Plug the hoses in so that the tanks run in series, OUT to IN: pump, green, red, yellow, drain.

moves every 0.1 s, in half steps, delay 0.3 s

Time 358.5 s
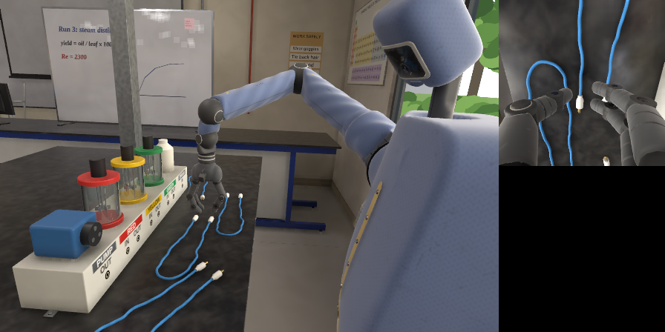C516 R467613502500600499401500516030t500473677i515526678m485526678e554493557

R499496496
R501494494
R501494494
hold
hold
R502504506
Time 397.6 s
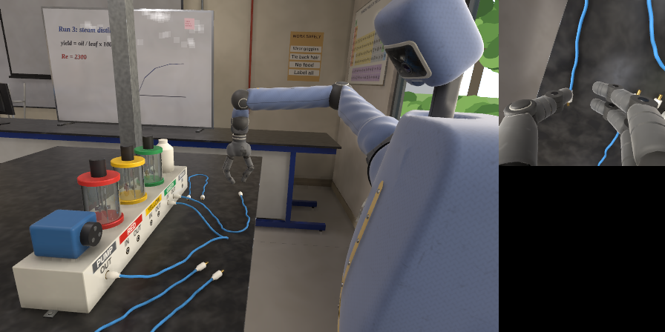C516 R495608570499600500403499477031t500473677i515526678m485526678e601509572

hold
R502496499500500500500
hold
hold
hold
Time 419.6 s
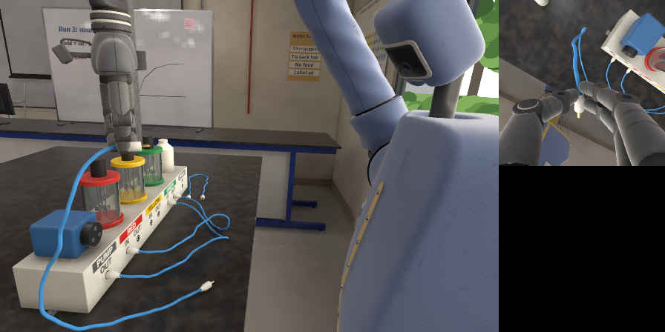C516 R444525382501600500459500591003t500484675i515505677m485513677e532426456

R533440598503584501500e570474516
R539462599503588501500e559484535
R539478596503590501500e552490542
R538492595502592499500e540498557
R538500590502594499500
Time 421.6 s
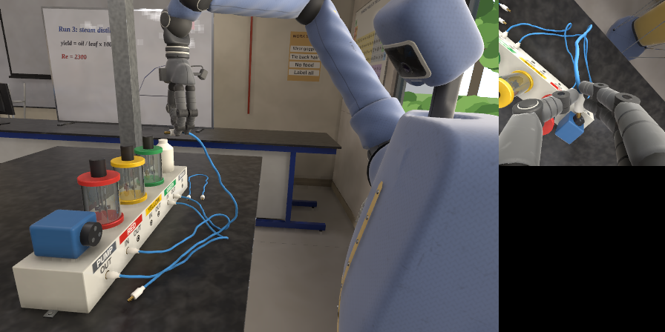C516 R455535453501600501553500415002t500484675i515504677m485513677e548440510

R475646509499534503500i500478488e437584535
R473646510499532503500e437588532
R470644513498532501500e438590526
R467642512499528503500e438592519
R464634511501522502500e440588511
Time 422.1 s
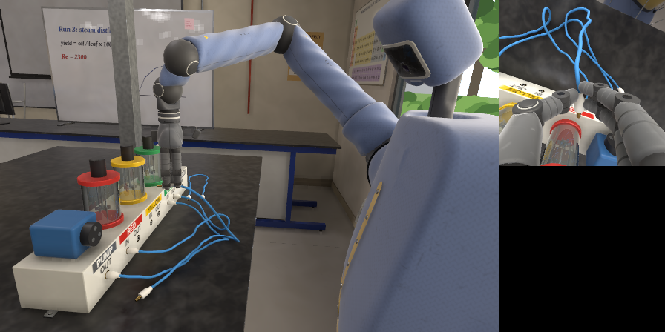C516 R447576457501600501518500402002t500484675i515504677m485513677e530461521

R463616510501518502500e446578505
R468582506501512502500e461558502
R475546502e476536499
R488518500
R497502499499500503500t500528485i500480489m500478489
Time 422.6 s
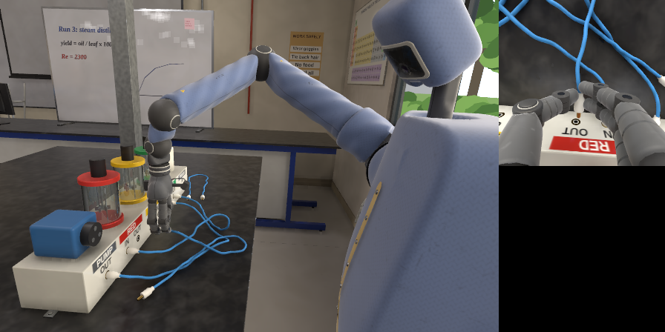C516 R437614460502600500493500400002t500483676i515504677m485513677e512484524

Rt500523489i500484492m500482492
Rt500518492i500488494m500486494
R498498497t500514494i500491496m500490496
R491498497
R484496498502498499500t500514494
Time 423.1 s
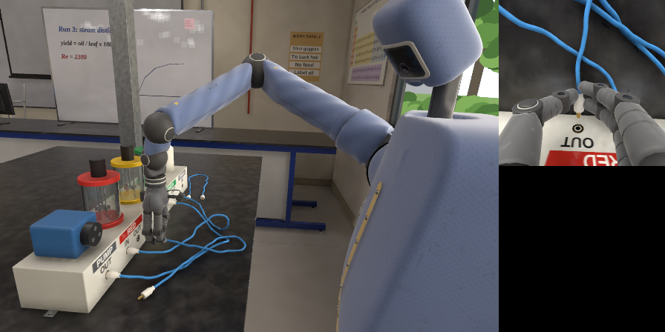C516 R434621461500600500491500400003t500483676i515504676m485513677e510489524

R481496500
R481498500
R484498501500500500500
R487498499
R484498498
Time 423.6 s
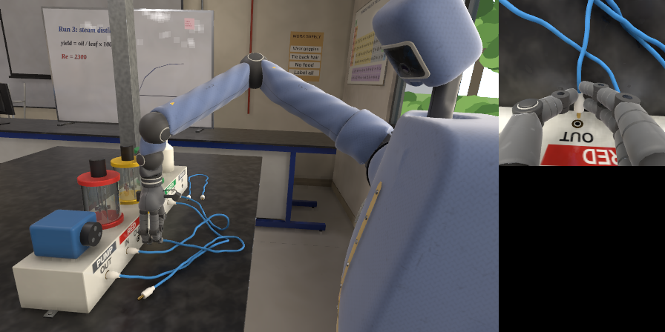C516 R431621461501600500492500400004t500483676i515504677m485513677e508489522

R482498498
R477496498
R469496501t500517493i500488495m500487495e485502484
R467498500t500520490i500486493m500484493
R461496499t500524488i500483491m500482492
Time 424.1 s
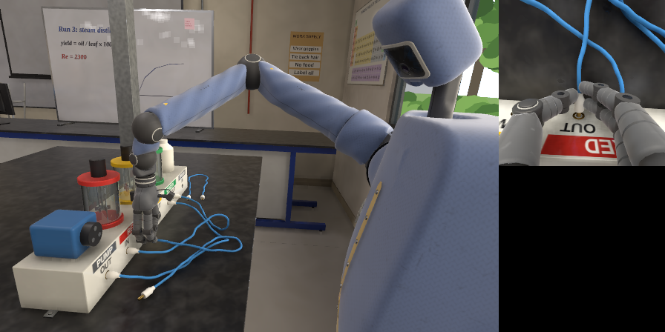C516 R426621462502600500492500400004t500483676i515505677m485513677e505490520

R468498499t500526487i500481490m500479491
Rt500529485i500479488m500476489
R480498499t500530483i500478487m500475488
R491498497t500530484
R498498497i500478488
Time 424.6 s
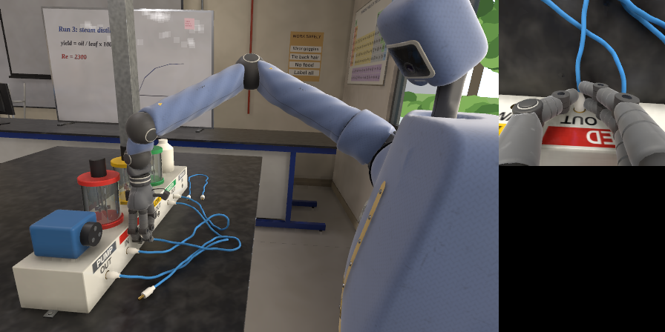C516 R423621462503600500491500400003t500484676i515504677m485514678e503490517

R502498496
R502498496
hold
hold
Rt500529485i500480489m500477489
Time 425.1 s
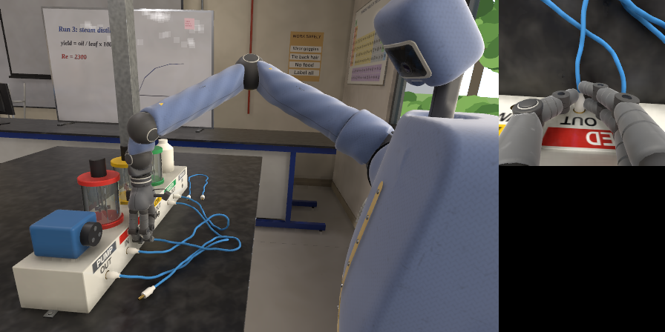C516 R424621462502600500491501400002t500484675i515504677m485513677e504490519

R498498497t500518491i500492494m500487494
Rt500500499i500511500m500503499
Rt500490501i500521501m500512500
Rt500489502i500521502m500513501
Rt500489501
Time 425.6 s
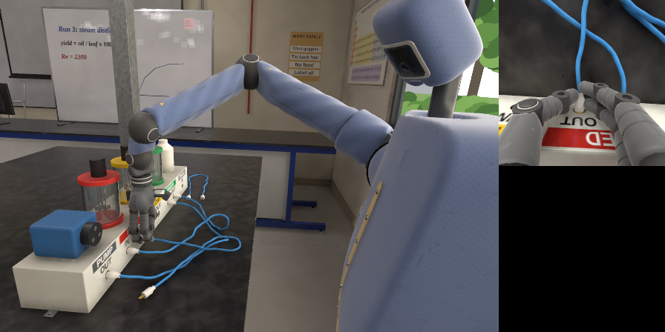C516 R424621462501600500491500400003t500484675i515505676m485514677e504490519

Rt500495501i500505501m500504501
R503494498t500499500
R505484497t500501500i500499500
R511472495500498500500t500502500m500499500
R519452490500494500500e519470500
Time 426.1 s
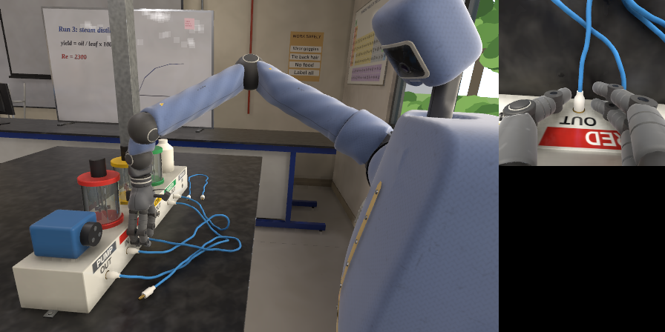C516 R423621462501600500492500400033t500471677i515526678m485526678e504490519

R527434482501488502500
R532428469501474502500
R535438455500460500500
R534452435500448500500e505458471
R533468419502440499500e495460460
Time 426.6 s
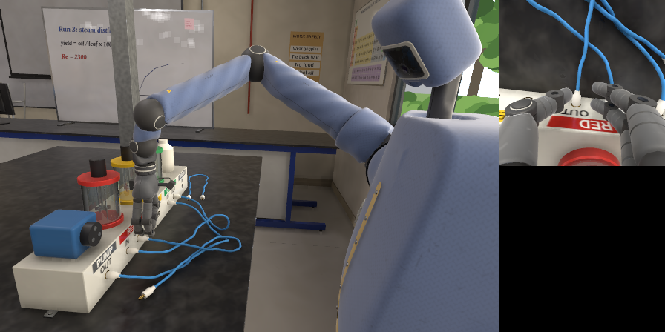C516 R428609460500600501499501400030t500473677i515526678m485526678e509483520

R538482408502438499500e486470457
R541494406501438497500e481480457
R543510412499438498500e477490462
R542526422499440498500e475500466
R536540438499450498500e471512474
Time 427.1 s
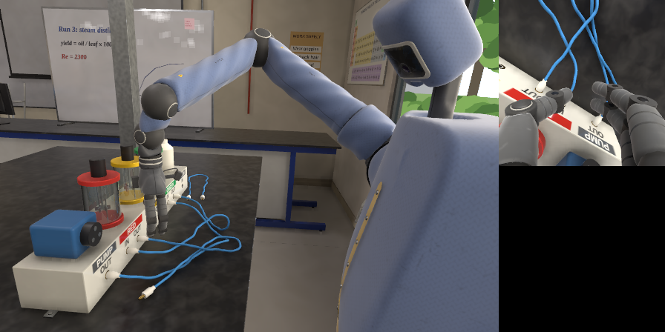C516 R438600439499600501551501414030t500473677i515526678m485526678e510471511

R526548456499464498500e471522481
R514542474498480501500
R509530489500492500500
R504512495
hold
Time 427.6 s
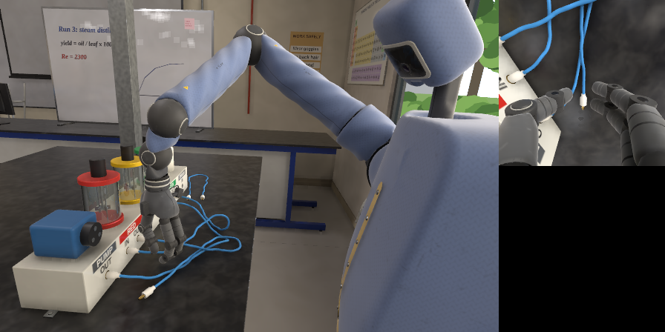C516 R447610423500600501584501446030t500473677i515526678m485526678e503471501

hold
hold
R498504489
R492514481498500501500
R486528471
R482540466
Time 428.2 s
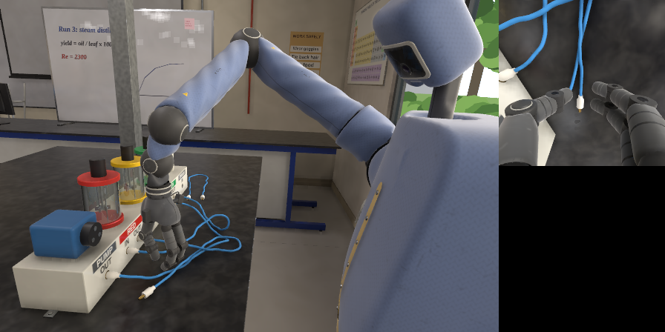C516 R447612422500600501585501447030t500473677i515526678m485526678e501473500

R486550471500498500500e463536476
R491552479e468536485
R498542489e478534495
R501528494e487526502
R502516496e492516503
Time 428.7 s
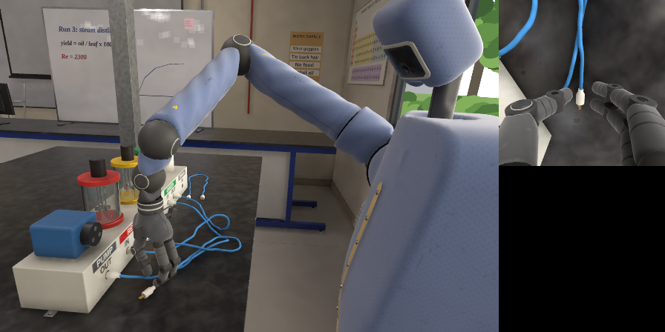C516 R443622415500600500585500448030t500473677i515526678m485526678e493480494

R501508497t500499500e496510505
Re498508504
hold
Rt500499500
hold
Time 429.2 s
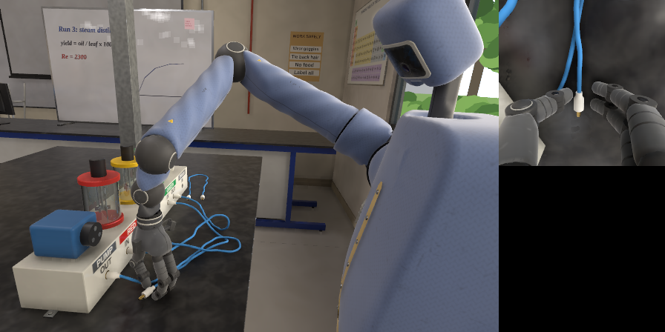C516 R443629414499600500585500448029t500474677i515526678m485525678e490484493

Rm500501500
R498502501
R498500504
R498502504
R498504501t500498501
hold
Rm500499500
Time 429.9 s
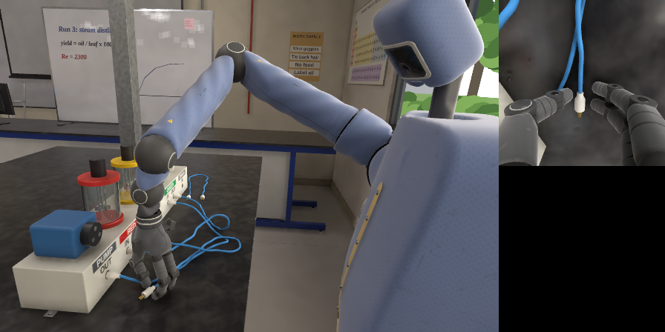C516 R443629415500600500585500448030t500474676i515526678m485526678e490484494

Rt500497501
hold
Rt500502501i500496500m500496500
Rt500504500i500495500m500495500
Rt500505500m500495500
R502504499t500505500i500495500m500495500
Rt500504500m500495500
Rt500504500i500495500m500495500
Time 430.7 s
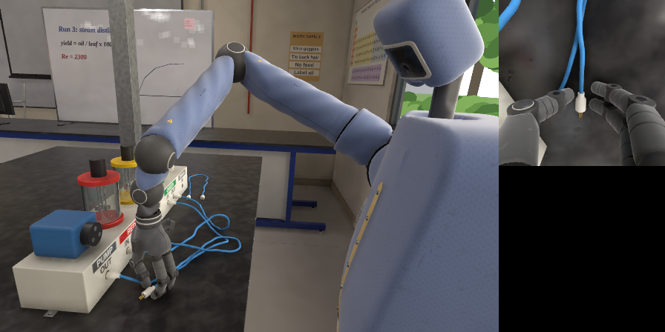C516 R442629415500600500585500448024t500477677i515523678m485523678e490484494

Rt500504500i500495500m500495500
Rt500504500m500495500
Rt500499500i500496500m500501500
Rt500499500i500495500m500501500
hold
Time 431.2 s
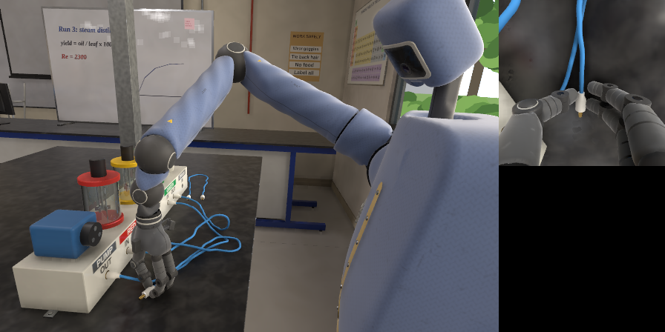C516 R442629415500600500585500448013t500482677i515517678m485517678e490484494

Ri500496500
Ri500496500
Ri500496500
Ri500496500
Ri500495500
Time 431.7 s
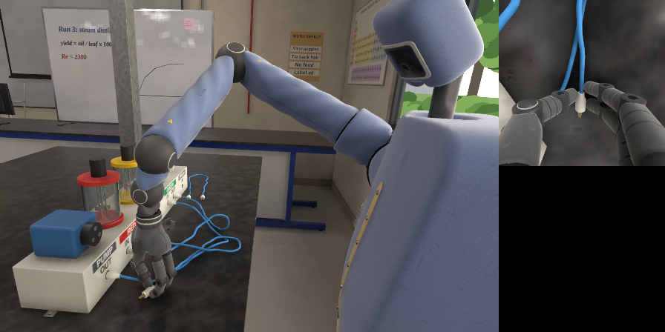C516 R442629415500600500585500448010t500482676i515512678m485517678e490484494

hold
Ri500495500
Ri500495500
Ri500494500
Rt500505498i500495498m500496499
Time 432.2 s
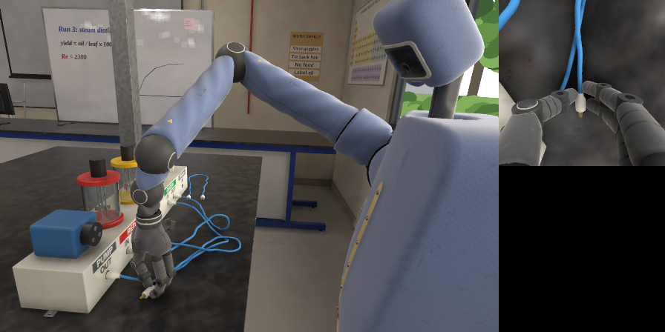C516 R443629415500600500585500448010t500481677i515509678m485518678e490484494

Rt500518492i500486493m500486495
Rt500529485i500478488m500477490
Rt500531483i500475486m500475488
Ri500476487m500476489
hold
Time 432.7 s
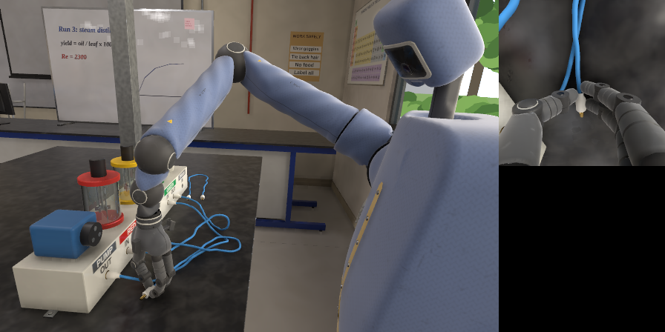C516 R443629415500600500585500448006t500483676i515507678m485516678e490485494

hold
R500488500500502500500
R499470503
R502442513500508500500e527466516
R506422527500518500500e542456527
R508426552500532500500e549466549
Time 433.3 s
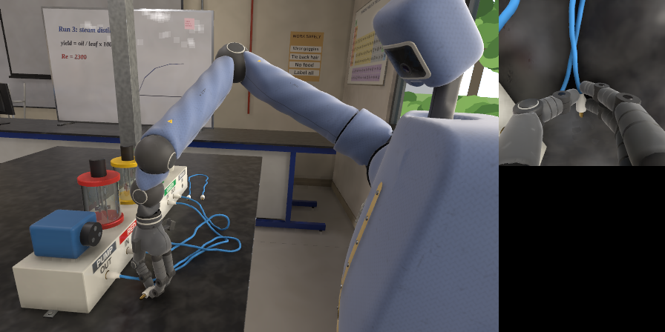C516 R443628415500600500585500447003t500485675i515506677m485516677e491484494

R507442577500542500500e555482565
R507460601500550500500e559494579
R509474616502552499500e562504584
R513482625502548499500e566508586
R517490628502542499500e568512582
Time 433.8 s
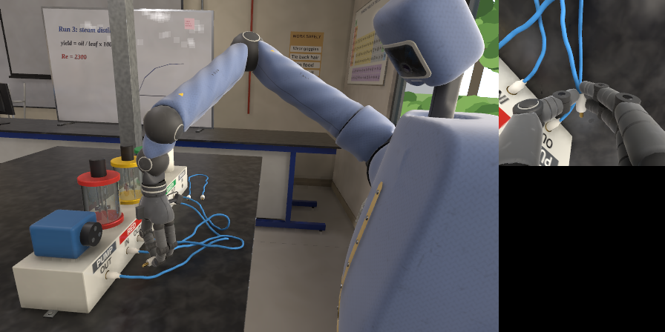C516 R443613424499600499574500432003t500485675i515505677m485516677e503475505

R516496626502544499500e567516576
R511504622502550499500t500527486i500479489m500478490e559526569
R492516615502552499500t500522489i500483491m500482492e539534556
R473528601502548499500t500525488i500480490m500480492e516538539
R460540574502536499500t500528486i500478488m500477490e490540518
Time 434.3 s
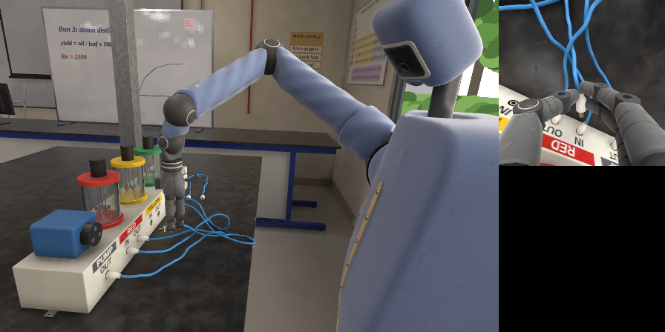C516 R447608462499600499532499405003t500485675i515505677m485516677e522477529

R454546550503524501500t500529484i500476487m500476489e474556512
R462540525503512501500e473562513
R476526507e478546507
R490510499
R498500497
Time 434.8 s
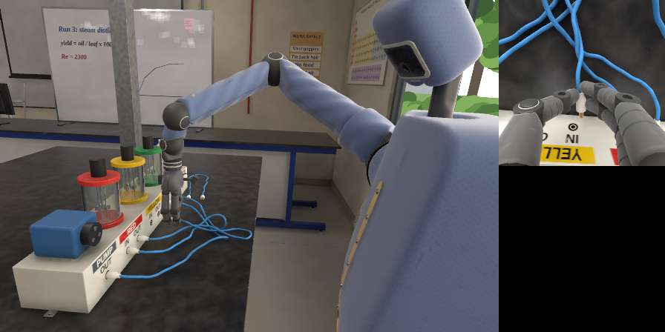C516 R439617487500600499493499400003t500485675i515506677m485516677e526488539

hold
hold
hold
hold
R493498497502506499500
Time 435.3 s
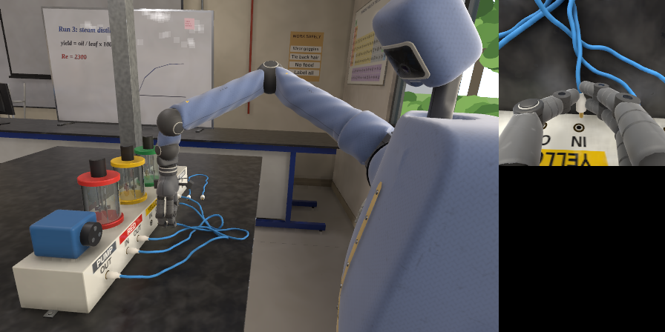C516 R436621488500600499491499400003t500485675i515505677m485516677e524494539

R484498498502510499500
R479498497500510500500
R480498499500508500500
R484498498
R486496500
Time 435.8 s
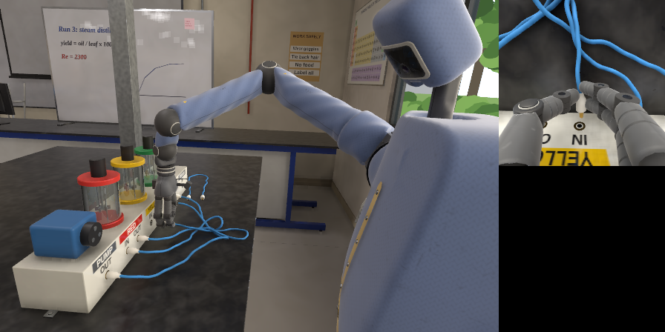C516 R434621488500600500487500401003t500485675i515505677m485516677e522494538

R484496498t500527486i500479489m500478490
R482496498t500522489i500483491m500482492
R476496499t500517493i500487494m500486495
R469496501t500516493i500488494m500487495
R467498500t500520491i500485493m500484494
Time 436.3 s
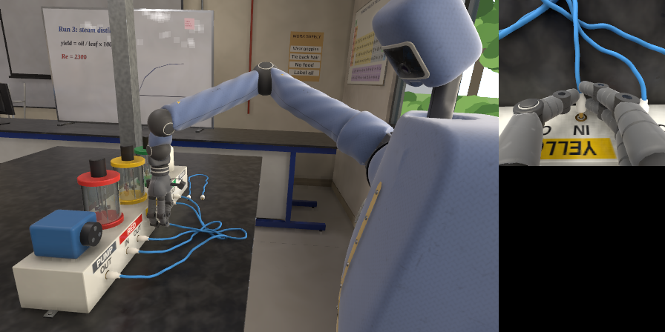C516 R429621489501600500484500401003t500485675i515505677m485516677e518495536

R461496499t500523488i500483491m500482492e479502483
R466496499t500526486i500480489m500479491
R468496499t500529485i500478488m500477490
R478496500t500530483i500477487m500476489
R489496498
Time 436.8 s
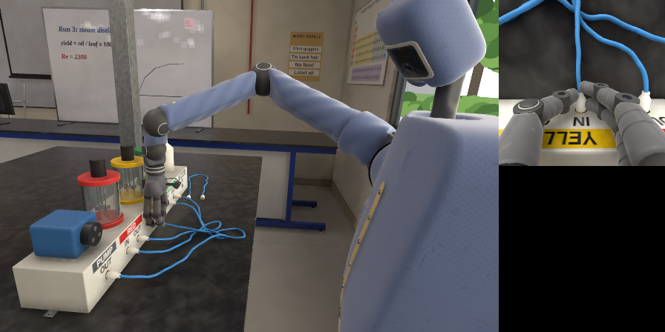C516 R426621489500600500485500401004t500484676i515505677m485516677e516496534

R496496498
R502496496
hold
hold
Rt500529484i500478488
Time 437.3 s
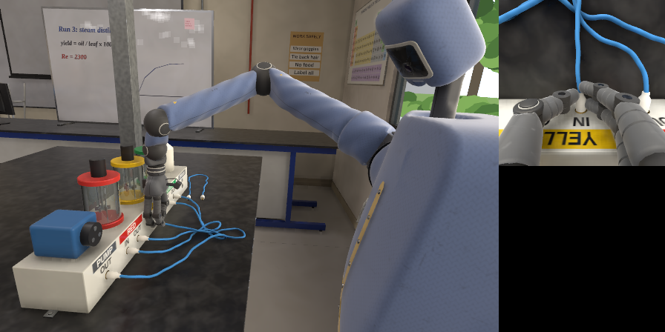C516 R426621489500600500485500401003t500484675i515505677m485515677e516496535

R497496495t500521490i500487493m500484493
Rt500503497i500506498m500499498
R498496497499502498500t500490501i500519501m500509501
Rt500488501i500520501m500510501
R498496497t500488502i500517502m500511501
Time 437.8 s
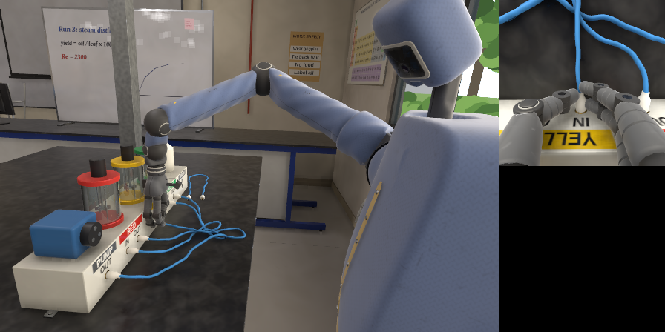C516 R426621489500600500485500401003t500484676i515505677m485515677e517495535

Rt500495501i500507501m500510501
Rt500499500m500508500
R501488497t500501500i500499500
R506474498502500499500
R518456512502492499500m500502500
